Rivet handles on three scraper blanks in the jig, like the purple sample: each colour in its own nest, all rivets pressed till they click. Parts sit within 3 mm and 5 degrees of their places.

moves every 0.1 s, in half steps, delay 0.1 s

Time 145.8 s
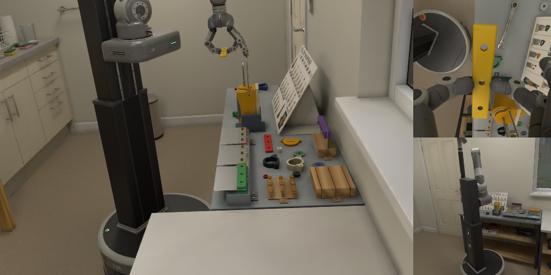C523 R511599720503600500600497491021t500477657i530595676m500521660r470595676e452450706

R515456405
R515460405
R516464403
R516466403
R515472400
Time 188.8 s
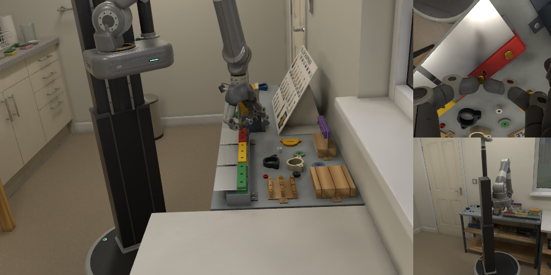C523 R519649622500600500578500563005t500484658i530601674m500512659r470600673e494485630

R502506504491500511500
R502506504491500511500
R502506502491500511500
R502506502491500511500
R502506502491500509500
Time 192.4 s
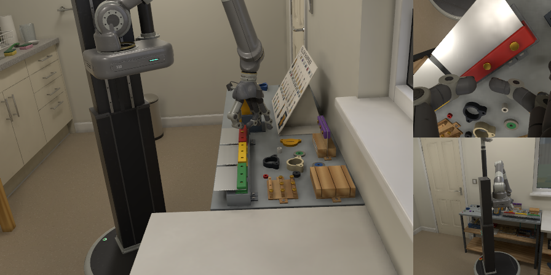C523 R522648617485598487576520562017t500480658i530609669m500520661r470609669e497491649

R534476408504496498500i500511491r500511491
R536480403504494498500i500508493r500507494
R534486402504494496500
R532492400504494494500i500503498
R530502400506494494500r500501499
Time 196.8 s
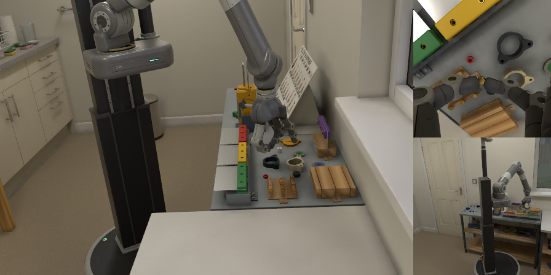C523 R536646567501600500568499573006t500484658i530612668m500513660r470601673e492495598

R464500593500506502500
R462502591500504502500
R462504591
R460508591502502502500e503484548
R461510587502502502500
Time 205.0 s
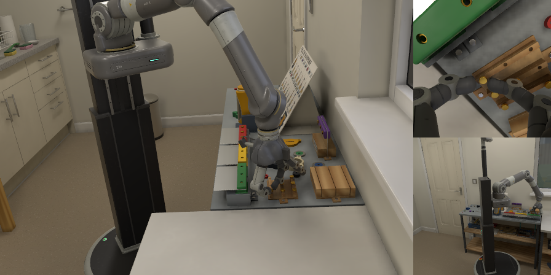C523 R532664528501600502568498573015t500479658i530625657m500518660r470625657e488520575

hold
Rt500505500m500496500
Rm500495500
Rt500505500m500495500
Rt500504500m500499500
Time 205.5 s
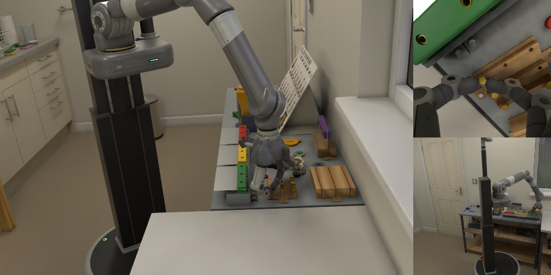C523 R532664529501600502568498573009t500483658i530625657m500514660r470625657e488519575

Rt500504500m500501500
Rt500499499m500498499
Rt500500498i500496503m500494497r500498502
Rt500501498i500493506m500493497r500493506
Ri500492506m500495498r500492507
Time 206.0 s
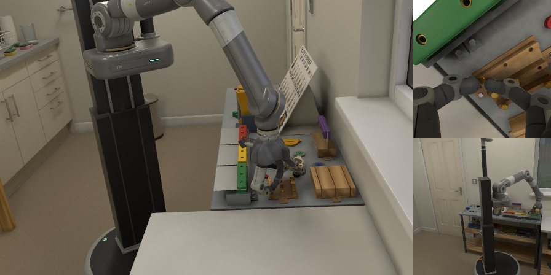C523 R532664529501600501568498573006t500484658i530622659m500513659r470624658e488519575

R500492500t500503498i500492506r500492506
R498482500i500492506r500493506
R498470506i500492505r500494505
R497462518i500492505m500497499r500493505
R493456545i500492505r500497502
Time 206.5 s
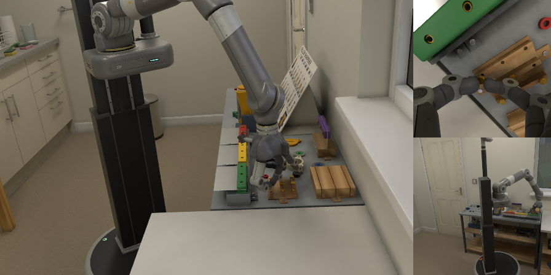C523 R532659530501600501568498573005t500484658i530610668m500512659r470613667e488516576

R486452567
R483454583i500494504
R484462587500502502500
R484474591500506502500
R482484595500508502500e510456561
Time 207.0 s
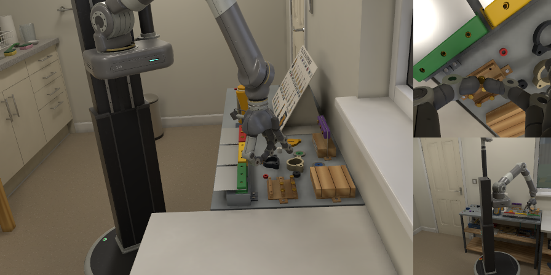C523 R528647550502600501569498572005t500484658i530601673m500512659r470607671e486498586

R480492595500506502500
R478500596
R474504594500502502500
R474504594500502502500
R476506592
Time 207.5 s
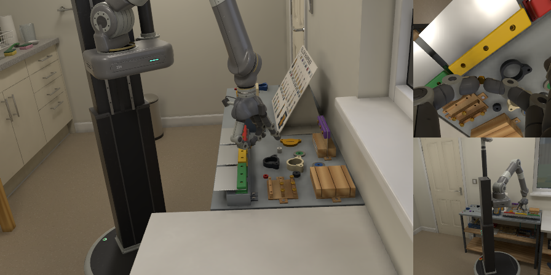C523 R522646576501600500573500569005t500484658i530600674m500512659r470607671e488488601

R477510582
R482514559500502502500
R490512539
R495508520
hold
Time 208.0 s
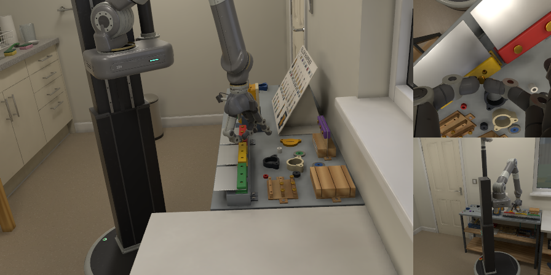C523 R517649594500600500573500568005t500484658i530600674m500512659r470607671e491486610

hold
hold
R500502500498500504500
R500504502494500506500
R502506502491500509500
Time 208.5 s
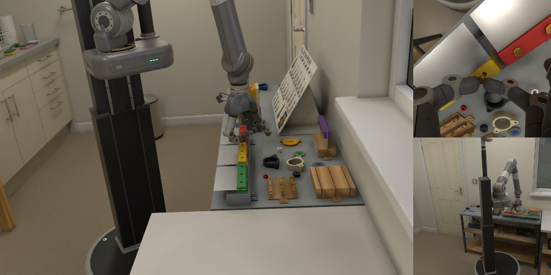C523 R517650594498600499573502568005t500484658i530600674m500512659r470607671e492487612

R502506502491500511500
R502506502491500511500
R502506502491500511500
R502506504491500511500
R502506504491500509500e518522561
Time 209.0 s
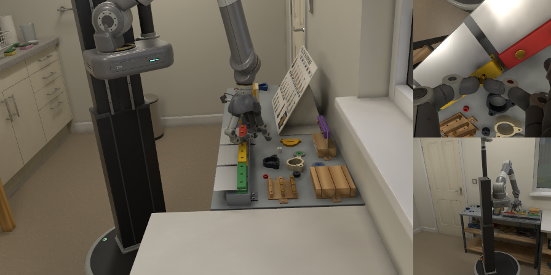C523 R517652594488599490573515567005t500484658i530600674m500512659r470607671e497491626

R500508502492500507500
R500508500
R500506498498498500500
hold
hold
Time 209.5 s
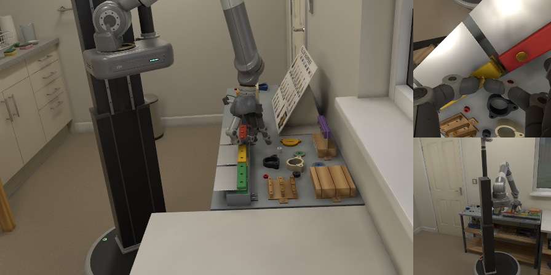C523 R517653594485598486571521567005t500484658i530600674m500512659r470607671e501496635

hold
hold
R500502500
hold
Rt500504497m500498500
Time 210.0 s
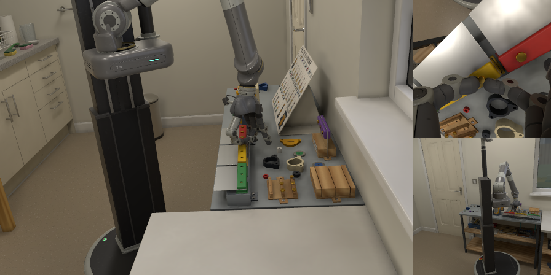C523 R517654594485598486571521567005t500484658i530600674m500512659r470607671e501496635

hold
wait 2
Rt500503498r500503498
Rt500501499m500499500r500501499
Rt500499500m500501500r500501500
Rt500498500m500502500
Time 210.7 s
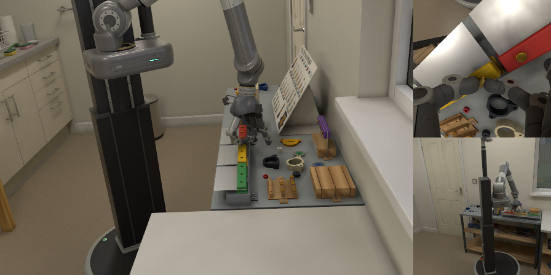C523 R517653594485598486571521567005t500484658i530600674m500512660r470607671e501496635

Rt500496500m500504500r500501499
Rm500505501
Rr500498502
Rm500504501r500497502
R498500500r500498502
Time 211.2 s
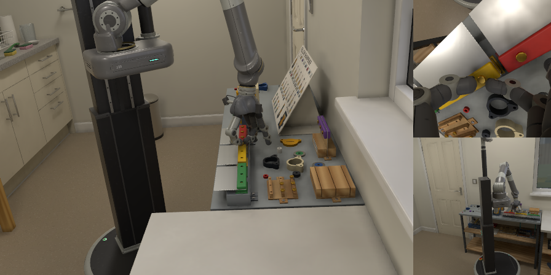C523 R517654594485598486571521567012t500480658i530600674m500515659r470606671e501496635

R498492500m500504501r500501500
R500484498r500502499
R507474486i500508495m500501501r500508495
R514470469i500516490r500513490
R524470444502496498500i500516489m500499500r500510493
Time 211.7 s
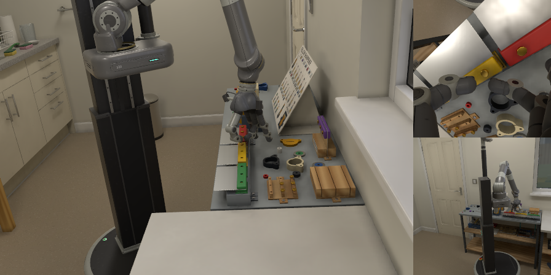C523 R518649592485598486571521567016t500480658i530604671m500519660r470609670e499493634

R531472424504494498500i500514490r500507495
R536476411506494498500i500510492r500512490
R538482409506494496500r500509492
R538490409506492496500r500508493
R538498407506490494500i500502498r500505496e493524426
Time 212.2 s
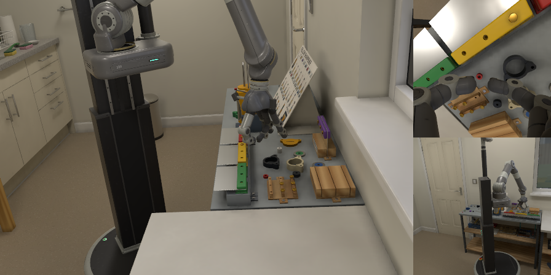C523 R528643570488599489568516572016t500479658i530623658m500518660r470619662e497492618

R538512407507486492500r500505496e493534418
R534528410509484491500r500503497e490546406
R533542416511482489500e486556403
R529552424511482487500r500502498e484566407
R524562438509486489500
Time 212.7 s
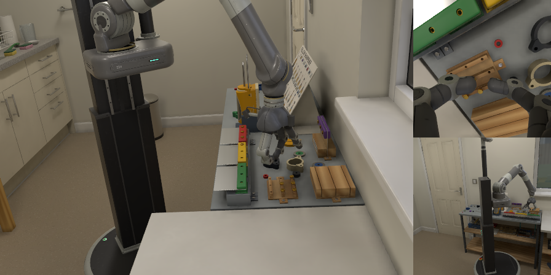C523 R538650546496600497557505582016t500479658i530625657m500518660r470622660e495503595

R519564455507490492500r500504496
R511554477
R504538494
R500518502500498498500r500504496
R500506502
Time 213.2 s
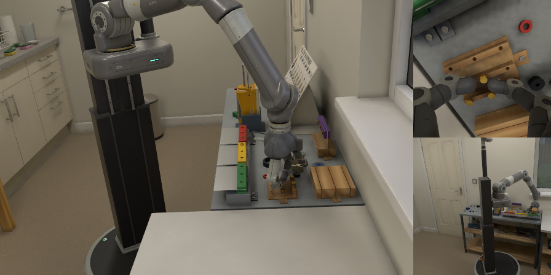C523 R542663538500600502552498585016t500479658i530625657m500518660r470622659e493520581

hold
hold
Rt500504500m500496500r500503497
Rt500505500m500495500
Rm500495500
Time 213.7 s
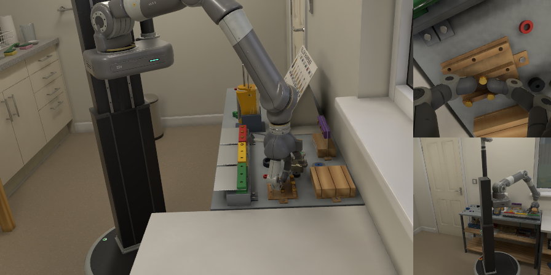C523 R542664538501600502551498586014t500480658i530625657m500517660r470622660e493520581

Rt500504500m500495500
Rt500504500m500501500
Rt500501500
Rt500500499i500498502m500496498r500503498
Rt500501498i500494505m500493497r500499501
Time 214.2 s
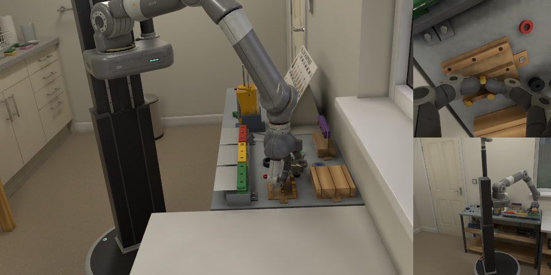C523 R542664538501600502551498586007t500485658i530625657m500515660r470621660e493520581

R500498500i500493506m500494498r500495504
R500492500i500492506r500492506
R498482500i500492506r500492506
R492472507i500492506r500492506
R487462517500502500500t500503498i500492505r500492505
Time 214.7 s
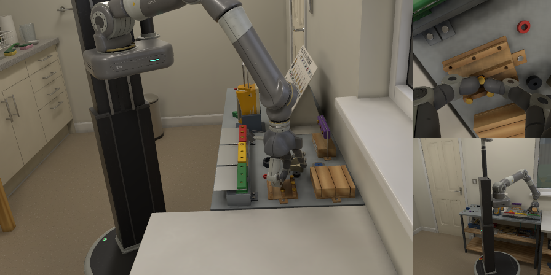C523 R542662538501600502551498586006t500484658i530615664m500513660r470615665e493519581

R474454534500504500500i500492505r500494504
R459452551500504500500i500492505r500496502
R450454561500504500500i500493504r500495502e486424537
R446456568500506502500e487428541
R446462572500508502500r500495503e482432539
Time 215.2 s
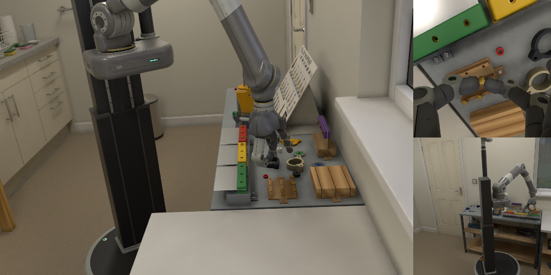C523 R533650548502600501554498584006t500484658i530603672m500513660r470605671e489501587

R451468573500510502500e485440541
R455478579500514502500e491452547
R461488585500520502500e499464548
R469508582500522502500e509484546
R476524570500522502500
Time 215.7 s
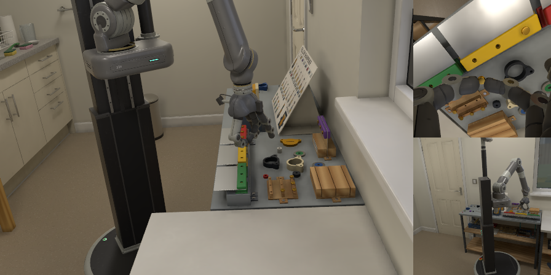C523 R519643572501600500566499575006t500484658i530601673m500513660r470600674e485485599

R485532547500516502500
R494530524500508502500
R497518510
hold
R500500500
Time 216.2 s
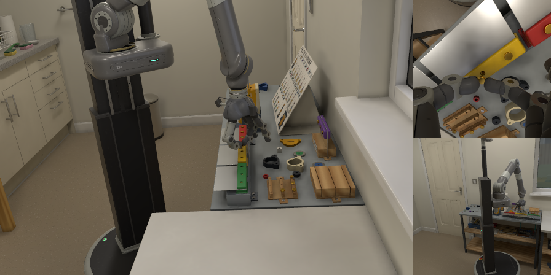C523 R516649581500600500573500568006t500484658i530601673m500513660r470600674e490488605

hold
hold
hold
R500508502498500502500
R500514504496500504500
R500514504496500504500
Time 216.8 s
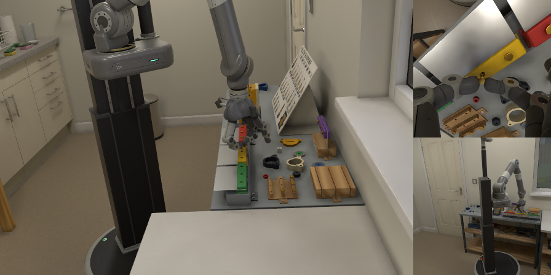C523 R516650582499600499573502568006t500484658i530601673m500513660r470600674e490488605

R500512502496500502500
R500510500
R500506500
hold
hold
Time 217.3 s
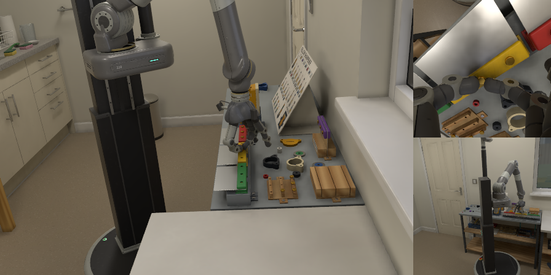C523 R516653582497600497573504568006t500484658i530601673m500513660r470600674e493491608

R500500500
hold
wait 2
R500502500t500502499m500497499
Rt500501500m500499500
Rt500499500m500501500
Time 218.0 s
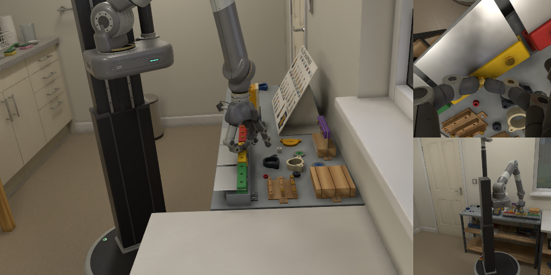C523 R516653582497600497573504568006t500484658i530601673m500513660r470600674e494491608

Rt500498500m500502500
Rt500496500m500504500
Ri500510494m500505500r500510494
Ri500515491r500516490
Ri500518488m500502500r500516489
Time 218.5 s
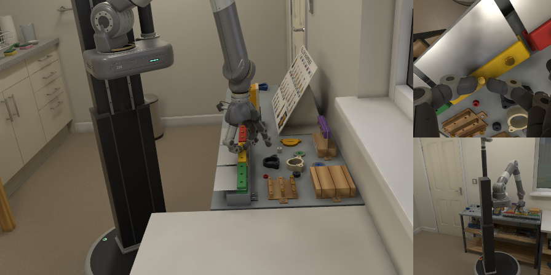C523 R516654582497600497573504568014t500481658i530606670m500517660r470605671e494492608

R500498500i500513490r500514490
R500490500i500509493r500510492
R500482498
R505472492500498500500r500502498
R517464483i500501499r500504496
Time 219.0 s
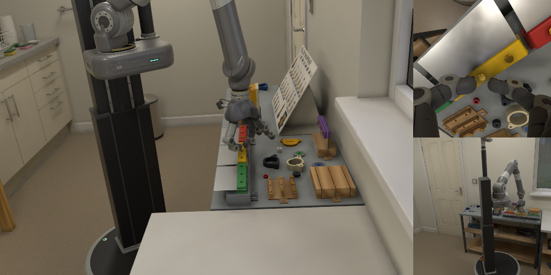C523 R516651582497600497573504569015t500480658i530624657m500518660r470621660e493490609

R538462465502492500500
R555466446504488500500
R564484434504484498500e504522470
R568504430504482498500e514540461
R570518431502482498500
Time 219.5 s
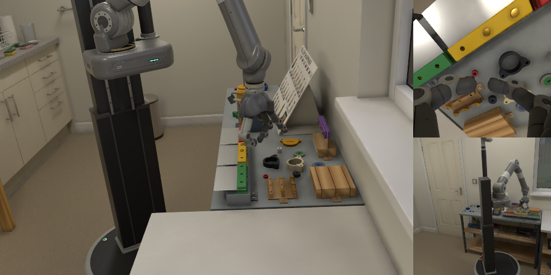C523 R530643569499600499565502576015t500480658i530623658m500518660r470622660e491489605

R568528432502482496500
R562540436502484496500
R558550440502488496500
R549558451502492498500
R536558462500496498500
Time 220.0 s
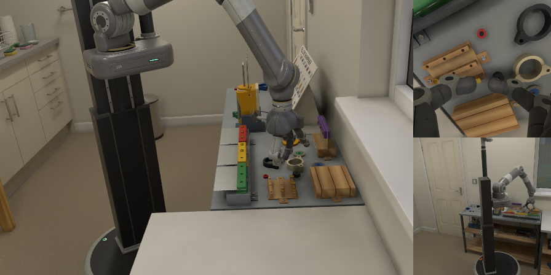C523 R546652552500600501554499584015t500480658i530623659m500518660r470622660e496508592

R519548479500498496500
R506536494
R500518500
hold
R500500500
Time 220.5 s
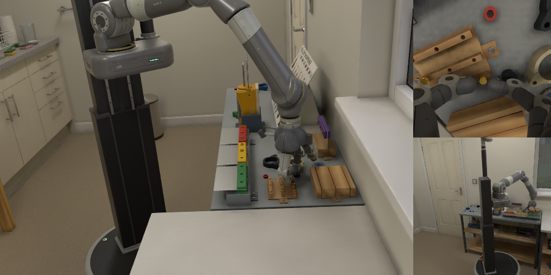C523 R551664547501600502552498586015t500480658i530623659m500518660r470622660e498522587

hold
Rt500504500m500496500r500503497
Rt500505500m500495500
Rt500505500m500495500
Rt500504500m500495500
R500500500t500504500m500501500
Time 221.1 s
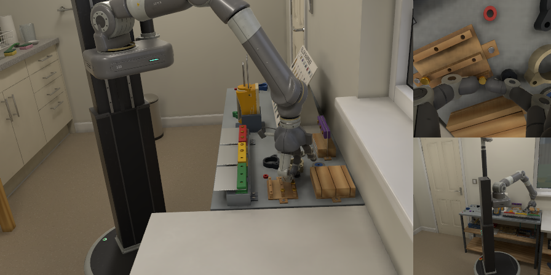C523 R551664547501600502552498586008t500484658i530623659m500514660r470621660e497522587

Rt500499499m500499499
Rt500501498i500499500m500495497r500502498
Ri500495504m500493497r500498502
R500498500i500493505m500494498r500495504
R500492498i500495504m500495498r500494504
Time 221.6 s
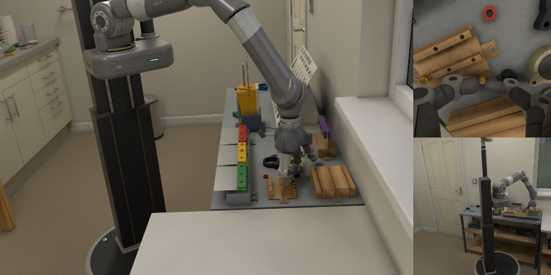C523 R551664547501600502552498586006t500484658i530618662m500513660r470619662e497522587

R498482498t500503498i500498502r500495504
R496468502r500493505
R490456507500502500500i500499500r500493504e497460516
R475444520500510502500i500499500r500497502e494438526
R456438535498518502500i500497502r500497502
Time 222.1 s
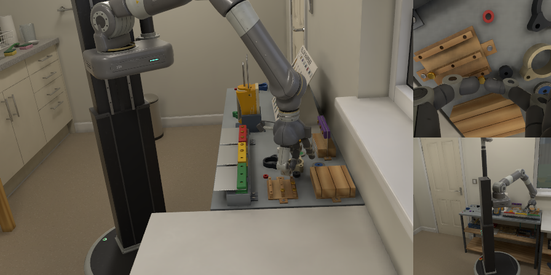C523 R550658547502600502552498585006t500484658i530612668m500513660r470611668e497516589

R441446546498524502500i500494503r500495503
R429464551500526502500r500497502
R421482549500522502500
R415498548500516502500i500495503r500499500
R417508545500510502500
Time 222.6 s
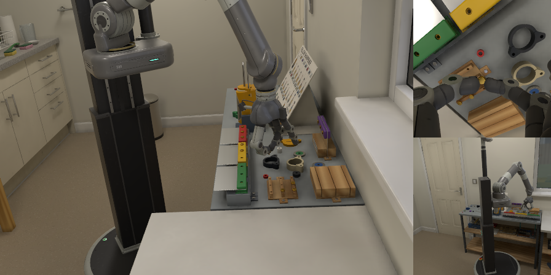C523 R533645559501600500569499573006t500484658i530604671m500513660r470606671e491494597

R422514539500506502500
R442518528r500497501
R465518518502502502500
R483512509
hold
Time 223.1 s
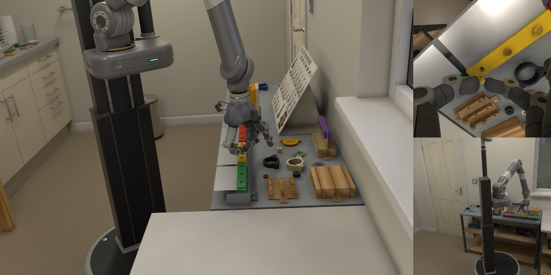C523 R515649569500600500573500568006t500484658i530600674m500513660r470601673e487489596

R500500500500500500500
hold
hold
R500510500498500502500
R500520502
R500518502e514516507
